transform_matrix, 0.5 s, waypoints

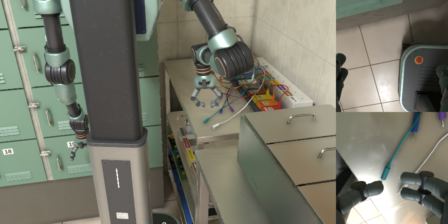R 149 -325 948, -4 -13 -99, -6 -99 14, 21, tips 0 -20 129, 12 19 131, -12 19 131. L 216 263 608, 15 3 -99, 0 -100 -3, 126, tips 0 75 145, 12 -74 147, -12 -74 147. Base. Camera -1131 -301 1641, 87 10 -49, 10 -99 -3
right matrix: 0.997 -0.058 -0.045 0.149 -0.064 -0.989 -0.134 -0.325 -0.037 0.136 -0.990 0.948; gripper: 0.021; thumb: 0.000 -0.020 0.129; index: 0.012 0.019 0.131; middle: -0.012 0.019 0.131
left matrix: 0.989 -0.002 0.151 0.216 -0.007 -0.999 0.033 0.263 0.151 -0.034 -0.988 0.608; gripper: 0.126; thumb: 0.000 0.075 0.145; index: 0.012 -0.074 0.147; middle: -0.012 -0.074 0.147
base: 0.000 0.000 0.000

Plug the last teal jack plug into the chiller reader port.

right matrix: 0.837 -0.543 -0.059 0.130 -0.543 -0.839 0.030 -0.315 -0.066 0.007 -0.998 0.937; thumb: 0.000 -0.019 0.129
